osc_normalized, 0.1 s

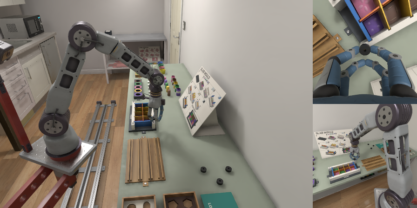R 621 -402 81, 0 0 -100, 100 -7 0, 20, tips 18 -18 146, 18 19 146, -18 7 143, -18 -5 143. Base. Camera -228 -739 708, 80 32 -50, 36 -93 -1

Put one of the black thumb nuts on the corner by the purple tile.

[-0.001, -0.001, -0.018, 0.000, 0.000, 0.000, 0.91, 0.000, 0.000, 0.000, 0.000, 0.000, 0.000, 0.000, 0.000, 0.000, 0.000, 0.000, 0.000, 0.000, 0.000, 0.000]
